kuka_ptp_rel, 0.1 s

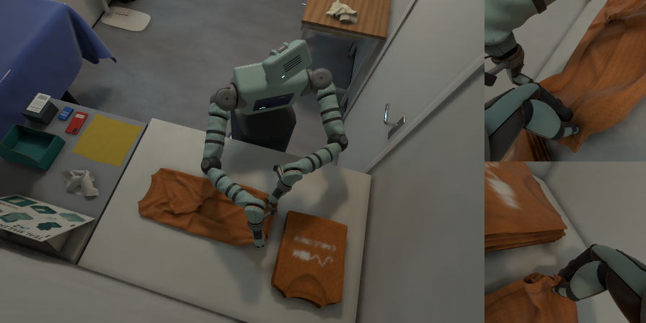R joints 75 41 -36 70 62 -88 67, 732 -225 66, 6 0 -100, 99 -15 6, 0, tips 13 30 105, 18 43 106, 3 42 106. L joints 86 21 -56 82 76 -75 44, 571 -123 66, 5 -6 -100, -62 78 -7, 2, tips 13 -27 105, 18 -41 105, 5 -42 106. Torso joints 153. Base. Camera 896 -350 1315, -40 11 -91, 24 97 1

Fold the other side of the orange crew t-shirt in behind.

R: PTP_REL {A1 -0.07, A2 0.50, A3 0.24, A4 1.01, A5 -0.07, A6 -0.26, A7 0.34}
R: GRIP(0.0)
L: PTP_REL {A1 0.00, A2 0.39, A3 0.26, A4 1.12, A5 -0.69, A6 0.18, A7 0.62}
L: GRIP(0.0)
